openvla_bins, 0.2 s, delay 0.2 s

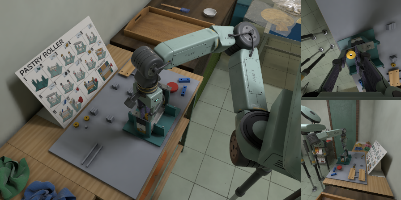R -9 52 821, 0 63 78, -67 -58 47, 21. Camera 845, 0 -63 -77

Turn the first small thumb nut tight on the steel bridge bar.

128 128 128 128 182 194 33
